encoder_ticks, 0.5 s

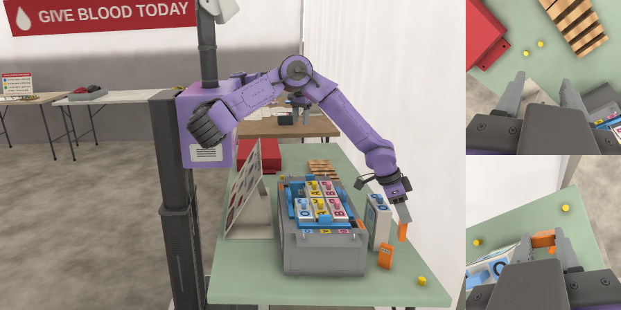R joints 124 -14 -14 86 46 -22 -12, 645 -270 193, 41 -8 -91, -19 -98 0, 35. L joints 123 84 64 117 -45 -116 111, 421 379 316, 0 0 -100, 64 -77 0, 54. Torso joints 780. Base. Camera 215 -1118 724, -8 93 -36, 100 7 -5
3456,1894,1883,3025,2567,1802,1908,35,3443,3009,2781,3383,1531,724,3312,54,780,0,0,2048

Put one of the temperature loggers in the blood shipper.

3753,1970,1974,3360,2505,1874,1738,25,3443,3010,2781,3384,1530,724,3313,54,780,0,0,2048
